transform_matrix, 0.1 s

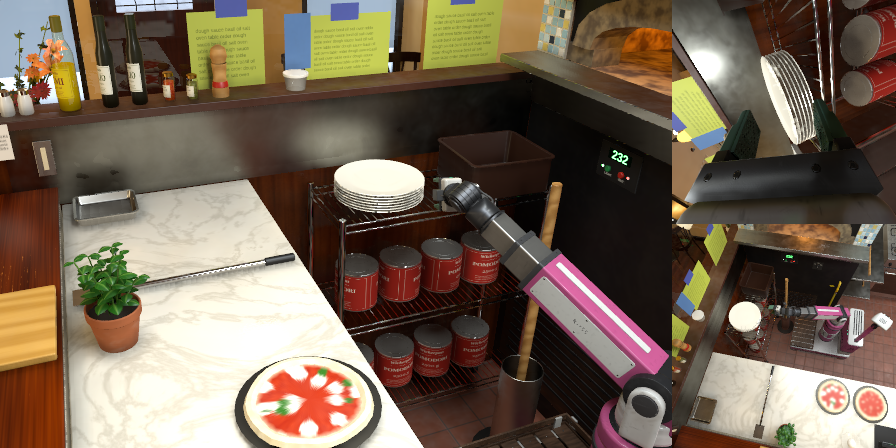R 641 232 1162, 92 -14 -36, -35 8 -93, 67. Camera -898 1182 1989, 82 -33 -47, -36 -93 1
matrix: -0.158 -0.350 0.923 0.641 -0.987 0.077 -0.140 0.232 -0.022 -0.934 -0.358 1.162; gripper: 0.067

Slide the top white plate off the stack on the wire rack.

matrix: -0.223 -0.323 0.920 0.646 -0.925 0.368 -0.095 0.231 -0.308 -0.872 -0.381 1.185; gripper: 0.064
